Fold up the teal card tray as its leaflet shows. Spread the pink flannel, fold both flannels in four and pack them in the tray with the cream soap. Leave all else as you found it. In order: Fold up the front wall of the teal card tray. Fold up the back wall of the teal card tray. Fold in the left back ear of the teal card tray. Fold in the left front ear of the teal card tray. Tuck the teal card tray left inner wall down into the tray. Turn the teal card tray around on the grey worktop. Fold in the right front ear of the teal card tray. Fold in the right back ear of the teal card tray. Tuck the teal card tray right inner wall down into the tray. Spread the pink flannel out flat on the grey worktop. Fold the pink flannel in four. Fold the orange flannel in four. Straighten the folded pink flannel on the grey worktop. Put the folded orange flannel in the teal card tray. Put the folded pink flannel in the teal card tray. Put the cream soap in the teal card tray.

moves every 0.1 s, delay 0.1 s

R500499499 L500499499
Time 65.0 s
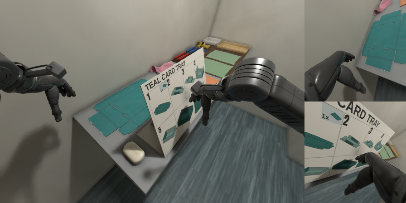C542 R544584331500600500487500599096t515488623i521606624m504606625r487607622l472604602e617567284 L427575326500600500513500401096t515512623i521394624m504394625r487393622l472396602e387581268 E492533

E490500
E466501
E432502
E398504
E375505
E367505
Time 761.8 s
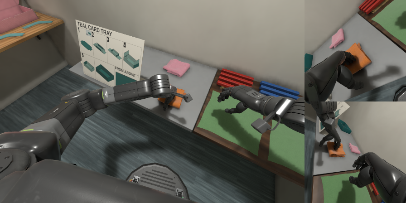C555 R570604318490596525464472589031t515524624i521570625m504570625r488570621l473572609e636556226 L518633340496600492455491411075t514498624i521408625m504408625r487407621l473406608e431596314 E514552

L491500494m500501500
L490500494
L490500493
L490500493i499501501m500501501
L490500493
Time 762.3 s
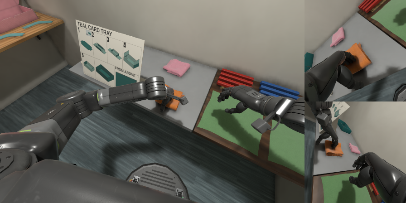C555 R570604318490596525464472589031t515524624i521570625m504570625r488570621l473572609e636556226 L514633338496600493454492412075t514498624i521409625m504408625r487407622l473406608e426596313 E514552

L492500495
Li500501500m500501500
hold
hold
L495500497
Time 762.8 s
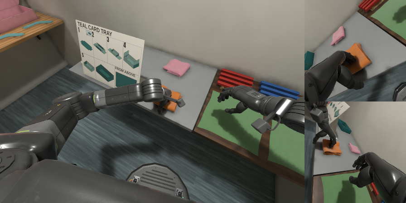C555 R570604318490596525464472589031t515524624i521570625m504570625r488570621l473572609e636556226 L512633336496600493454492412075t514498624i521409626m504408626r487407622l473406608e424596312 E514552

L491501494500500500500
L487503491505501497500
L486506490511501494500
L485508489515500491500
L486508489516500491500i500500499
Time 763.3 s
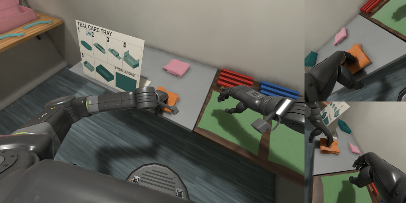C555 R570604318490596525464472589031t515524624i521570625m504570625r488570621l473572609e636556226 L508634333501600502453503412075t514498624i521408626m504408626r487407622l473406608e418598308 E514552

L486508489516500491500m500501499e472508476
L487508490516500491500e474507476
L488508491516500491500e476507475
R499499500 L489508491515501491500i500501501m499501500
L490508492514501492500
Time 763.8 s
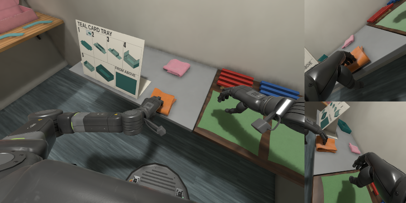C555 R570604318490596525464472589031t515524624i521570625m504570625r488570621l473572609e636556226 L503637330515595526455530416075t514498624i521408625m504408625r487407622l473406608e405602297 E514552

L490507493513500493500
L491507494513500493500
L492506495512500493500m500502501
L492506496511500494500i499502500
L493505496510500495500
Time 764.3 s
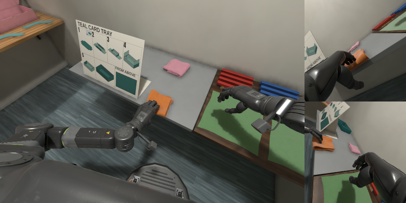C555 R570604318490596526464472589031t515524624i521570625m504570625r488570621l473572609e636556226 L499640327527583548460555427075t514498624i521408625m504408625r487407622l473406608e397605285 E514552

L494505497509500495500
L495505498508500495500
L495504498507500496500m501501500
L495504498506500497500i500501500
L496503498505501497500
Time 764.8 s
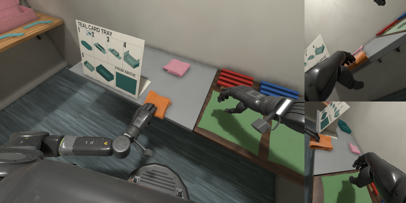C555 R570604318490596526464472589031t515524624i521570625m504570625r488570621l473572609e636556226 L496641326533574559465568435075t514498624i520408625m504408626r487407622l473406608e394606279 E514552

L497503499505501497500i501502500
L497502499505500497500
L497502499504500497500
L498502499
hold
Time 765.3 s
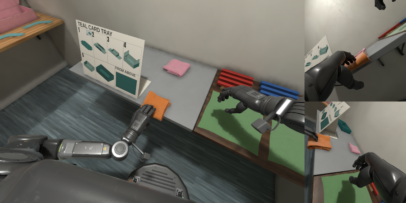C555 R570604318490596526464472589031t515524624i521570625m504570625r488570621l473572609e636556226 L495642325536567564468574441075t514498624i521409625m505408626r487407622l473406608e393607276 E514552

Lm499502500
Li500501501
hold
R499500505t500501500i500499500m500499500r500499500l500499500 L500499501500500500500
R497501514502502500500 L500496502m500502499e500498504
R496501522502503501500t500502500i499500500m500500501r500498500l500498500 L500494504501500500500e500497505
R496502524503503501500t500508499i500497500m500499500 L501493505i499500499
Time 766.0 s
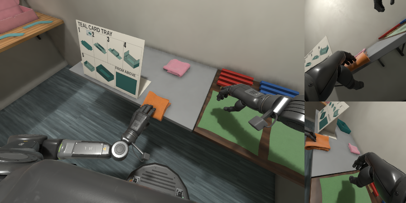C555 R569604321490596527465471589029t515525624i521569625m504569625r488570621l473571609e636557228 L495642325537567565468575442074t514498624i521409626m504409625r487407622l473406608e393607277 E514552

R496501524502503501500t500501500i500501500r500498500l500498500 L502494505501500499500m500499500
R496502523503503500500t501507498i500496499m500497499 L503494505501500499500i500499499
R495501523503503500500t500499500i500499500m500498500r500498500l500498500 L504495506
R495502523503503500500t500504500i500498500m500499500 L504495508
R495501523503503501500t501510497i500495499m500498499r500498500l500498500 L505496510
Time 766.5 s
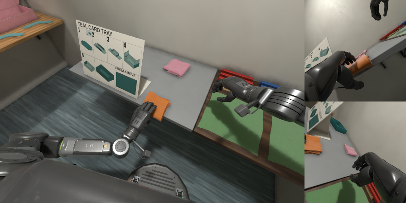C555 R568606333490594531470467589021t515530623i521566625m504567625r488567621l473569609e634560238 L497639328537565566468576443074t514498624i521409625m504409625r487407622l473406608e394607278 E514552

R495502522503503501500t500498500i500500501m500499500 L505496511501500499500
R495502521503503501500t500504499i500497500m500497500r500498500l500498500 L506497512
R495502522502503500500t499494502i500501501m500499501 L507498513
R494502521502503501500t500499501i500498500r500498500l500498500 L506498510t501498500i500502500m500501500r500503500l500502501
R494502521503503501500t501508498i500494498m500497499 Lt501492500i500506500m500503500
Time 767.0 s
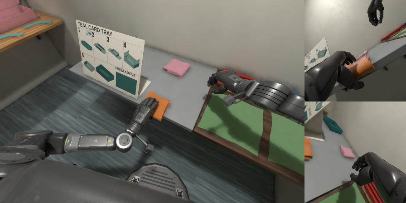C555 R565607344491593535475463590016t515533623i521564625m504564625r488564621l473567609e631564247 L500638333538564566469576443074t514498624i521409625m504409625r487407622l473406608e396607280 E514552

R494503520503504501500t500499501i500499500m500499500r500498500l500498500 L499499500t500495500i500505500m500505500r500503500l500503501
R494502520503504500500t500506498i500496499m500497499e491507517 L499499498t500490500i500507500r500507500l500507501
R493503520503503500500t499496502i500502501m500499501r500498500l500498500 L498498497t500499500i500503500r500501500l500503501
R493502520503503500500t500502500i500499500m500499500 Lt500497500i500503500r500505500l500505500
R493503519502503501500t501510497i500495499m500497499r500498500l500498500 L498499498t501488499i500508500m500505500r500508500l500506500
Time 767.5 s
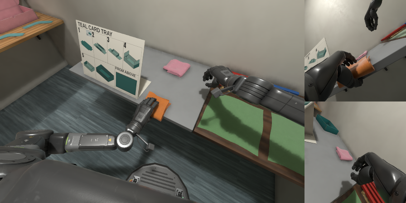C555 R562609354492591540480459589011t515535623i521561625m504562625r488562621l473564609e626569255 L500638333538564566469576443060t515489624i521416625m504414625r487413622l473412609e397608281 E514552

R493502519503503501500t500499500i500501500m500499500 L499499498t500498500i500502500r500504500l500504500
R493503519503503501500t500504499i500498500m500498500 L499499497t500498500i500503500m500505500r500505500l500503500
R492503518t499494503i500501501r500499500 L499498497t499501500m500501500
R493503518502502500500t500499500m500499500l499499500 Lt500489499i500506500m500501500r500506500l500505500
R493502518503502500500t501508497i500495498m500497499 L499498498t500499500i500502500m500502500r500502500l500501500
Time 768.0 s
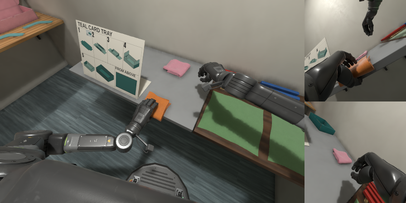C555 R559610364492590543485456588007t515537624i521559625m504560625r488560621l473562609e621573262 L499637332538565566469576443050t515484624i521421625m504419625r487421622l473419609e396607280 E514552

R492503518503502500500t500499500i501500500m500501500r500499500l500499500 L499499498t500497500i500505500m500504500r500505500l500504500
R492503518502502500500t500503500i500499500m500499500 L498499497m500504500l500503500
R492504517502502500500t499494502i500503501m500501501l500499500 Lt500497500i500504500m500504500r500506499l500504500
R492504517502502500500t500505498i499497499m500497499e487505514 L499498497t500497500i500504500m500504500l499504500
R492504517503502500500t500497501i500501500m500501500r500499500l500499500e486505514 Lt500496500i500504500m500504500r500505500l499504500
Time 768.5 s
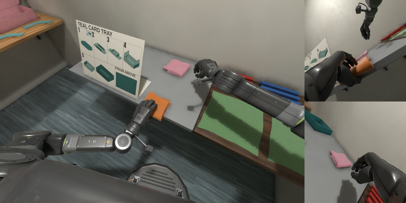C555 R555612373494588547487453587005t515539623i521558625m504559625r488559621l473561609e615577269 L499637332538565567469576443039t515479624i521427625m504424625r487428622l473424609e396607279 E514552

R492503518503502500500t500503500i500498500m500499500 L499498497i500504500m500504500l500504500
R492504517502502500500t500496502i500501501l500499500 Lt500496500i500504500m500505500r500505500l500505500
R492504517502502500500t500502500i500499500 L499499497t500496500i500504500l500505500
R491504516502503500500t501507497i500496498m500497499r500499500 L499499497t500496500i500504500m500508500r500505500l500505500
R491504516502502500500t500498500i500499500m500499500 L499498497t500496500i500504500m500504500l500504500
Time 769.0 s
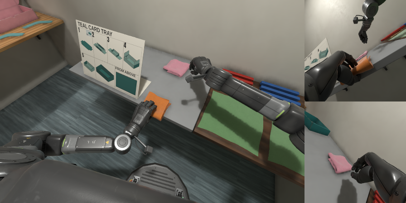C555 R551615382495586550490450586003t515539624i521557625m504558625r488558621l472560609e608580275 L498637331538564567469576443027t515474624i521433625m504430625r487434621l472431609e395607279 E514552

R491504516502502500500t500498501i500502501m500501501l500499500 L499498497t500496500i500504500m500504500r500505500l500505500
R492504516503502500500t500502500i500499500m500501500 Lt500496500i500505500m500504500l500504500
R491504516503502501500t500498501i500501500r500499500 L499499498t500496500i500505500r500506500l500506500
R491505516502502501500t500504498i500497499m500497499 L499498498t500496500i500505500m500504500r500505500l500506500
R491505515502502500500t499497501i500500501m500499501l500499500 L499497498t500495500i500506500m500505500r500505500l500506500
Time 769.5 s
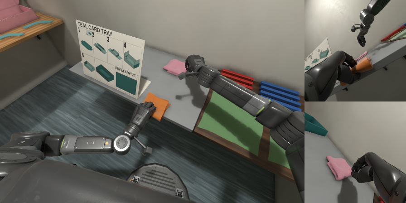C555 R547617390496585553494447584001t516541623i521556625m504557625r488557621l473559609e599584280 L498636330538564566469576443016t515469624i521439626m504437625r487440622l472439609e395607279 E514552

R491505514502502500500t500501500i500500501m500501500 Lt500495500i500506500m500505500r500506500l500506500
R490505514503502500500t501509497i500496498m500499499r500496500l500496500 L500498499t500495500i500507499m500505500r500506500l500506500
R490505515503502500500t500501501i500496500m500495500l500495500 Lt500494500i500509499m500506500r500506499l500506500
R490505515502502500500t500500502m500497501r500495500 Lt500492499i500509498m500506499r500507499l500506500
R491504514502502500500t500499502m500497501 Lt500497499i500506499m500507499
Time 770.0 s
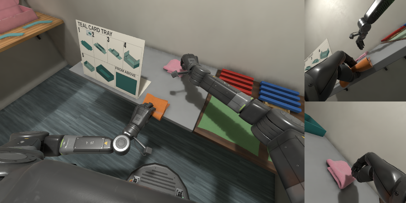C555 R542620398498583556496444583000t515543623i521554625m504554625r488553621l472554609e590587285 L498636329538565566469576443010t515467626i522443627m504442626r487448622l472448610e395606278 E514552

R490505514502503500500t500505499i500496499m500499500 Li499504499m500508499
R490506513503502500500t502517493i499490496m500495498e477502509 Lr501503499
R491504510502502500500t503528486i499484493m500492496e482501507 Li499503498m500508498
R496501505t503520491i499488495m500494497 Lt501481495i499512496m501506497
Rt502509496i498493497m501498499 Lt503468488i499519493m501509495
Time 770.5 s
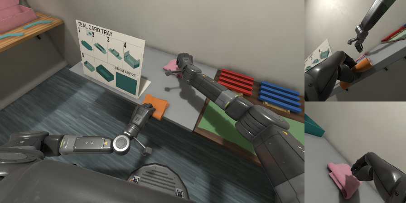C555 R538623404500581559499441581000t515548622i524551625m504550624r488551621l473553609e579588289 L498635329538564567469577444009t515469626i521444627m503447627r487452622l472451610e395606278 E514552

Rt500496501i497500500m501500500 Lt504459481i498524490m502511493
Rt501496501 Lt504460481i497524489m501513493
Rm499500500 Li495522490
Rt500497500
Li498524489
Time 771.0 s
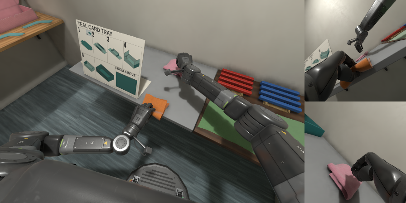C555 R538623404500581559499441581000t514547622i522553626m504551625r488551621l473553609e578588289 L498635329538564567469577444004t515465625i521446627m503446627r487451622l472451610e395606278 E514552

R502499500i500498499 Lt505461481
Ri500499500
hold
Rm500501501
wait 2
R501501499t500498500m500501500
R501504500
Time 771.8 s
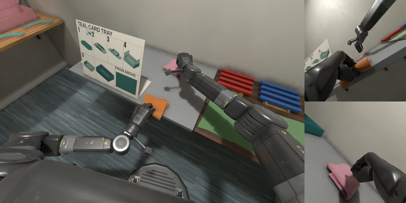C555 R538623405500581559499441581000t514546622i522552626m503551625r488551621l473553609e578588289 L498635329538564567469577444004t515465625i521446627m503446627r487451622l472451610e395606278 E514552

R500508500
R500509501
R500511501
R501510502
R500511501
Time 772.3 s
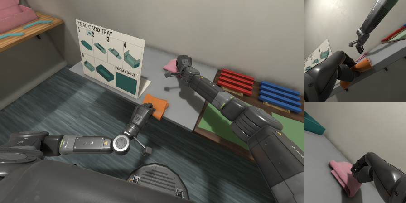C555 R538628405500581559499441581000t513545621i522552626m503552625r488551621l473553609e576590289 L498635329538564567469577444004t515465625i521446627m503446627r487451622l472451610e395606278 E514552

R501510501
R500511501m501499500
R501510502t501500501r500498500l500499500
R501509501t502512496i499493497m501496498r500496500l500496500
R501506500t504524489i498486493m501493496
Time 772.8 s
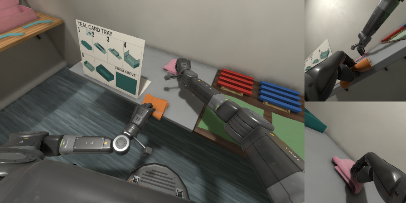C555 R538633406500581559499441581000t513545622i522552626m504552625r488550622l473553609e572592289 L498635329538564567469577444004t515465625i521446627m503446627r487451622l472451610e395606278 E514552

Rt505529485i498483491m501491495
Rt505526486
Ri497485493
Ri501485493
R501500500
hold
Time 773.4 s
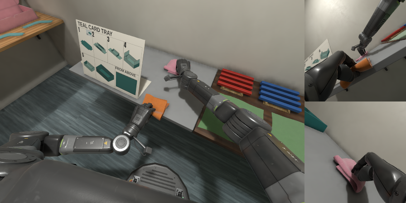C555 R538634406500581559499441581000t511551620i519548624m504554626r488548622l473549609e571593289 L498635329538564567469577444004t515465625i521446627m503446627r487451622l472451610e395606279 E514552

hold
hold
R501500496
R502500492
R503500486
R503500482
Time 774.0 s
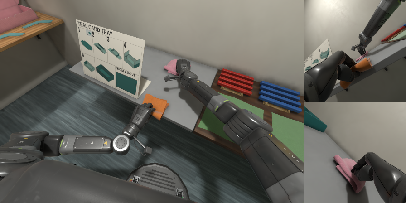C555 R538634405500581559499441581000t511551621i519548624m504554626r488548622l473549609e572593288 L498635329538564567469577444004t515465625i521446627m503446627r487451622l472451610e395606278 E514552

R504500480499500500500e522504490
R504500480e521502490
R504500480
R503500479499500501500
R503500480
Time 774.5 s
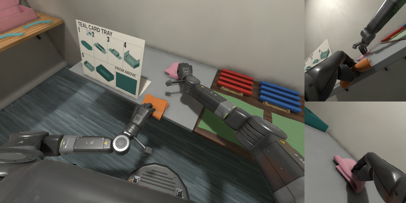C555 R540634397500581558499442581000t511551621i519548624m504554626r488548622l473549609e582596283 L498635330538564567469577444004t515465625i521446627m503446627r487451622l472451610e395606279 E514552

R504500482499500500500
R503500488m501488494
R501500494
hold
hold
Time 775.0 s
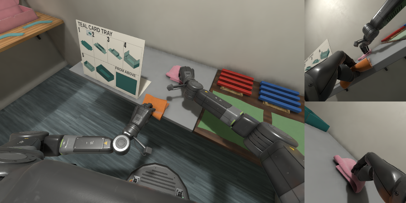C555 R540634390500582557499443582000t511551621i519548624m503554626r488548622l473549609e587598279 L498635330538564567469577444004t515465625i521446627m503446627r487451622l472451610e395606279 E514552

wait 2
R502500492
R503500485
R504500480499500500500
R503500480
R503500480
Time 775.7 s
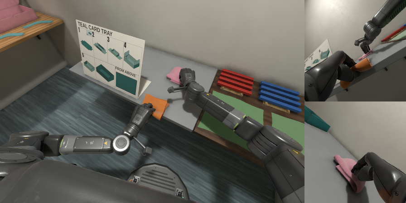C555 R541634385500582557499443582000t511551621i519548624m503554626r488548622l473549609e591599276 L498635330538564567469577444004t515465625i521446627m503446627r487451622l472451610e395606279 E514552

R503500480499500501500e514500490
R504500480
R504500480499500500500
R503501480
R503500480499500500500
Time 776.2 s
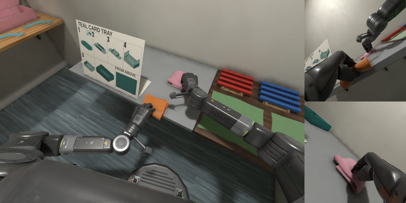C555 R543634376500583556500444583000t511551621i519548624m503554626r488548622l473549609e597600271 L498635330538564567469577444004t515465625i521446627m503446627r487451622l472451610e395606279 E514552

R503500480
R503500480499500500500
R503500480499500500500
R503501480
R504500481499500500500e511498490
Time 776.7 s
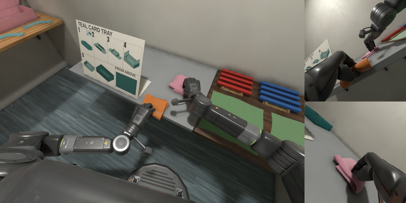C555 R544634367500583555499445583000t511551621i519548624m503554626r488548622l473549609e602601265 L498635330538564567469577444004t515465625i521446627m503446627r487451622l472451610e395606279 E514552

R504500481
R504500480499500500500
R503501480
R503500480499500500500
R503500481
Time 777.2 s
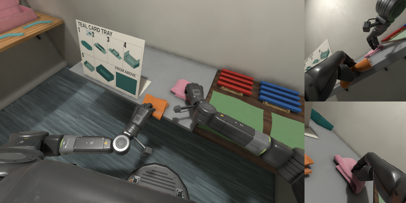C555 R545634357500584554499446584000t511551621i519548624m503554626r488548622l473549609e606601260 L498635330538564567469577444004t515465625i521446627m503446627r487451622l472451610e395606279 E514552

R502500484499500500500
R502500488
R502501493499500500500
hold
hold
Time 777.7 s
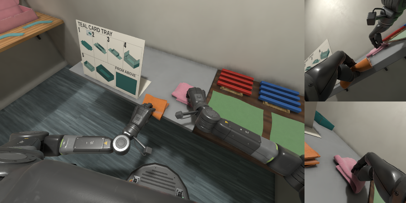C555 R546634350500584554499446584000t511551621i519548624m503554626r488548622l473549609e609601255 L498635330538564567469577444004t515465625i521446627m503446627r487451622l472451610e394606279 E514552

R500500500
hold
R500496500499499500500t508521489i500486494m501489495r500500499
R499489500498499500500t506509496i501494497m501494497r500503500l499504500
R498482500497497500500t504491502i501506500m501501498r500508500l499510501e507485508
R497477500495495500500t503485504i500510501m501504500r500508500l500508500
R497478500494493499500i500508501r500507500
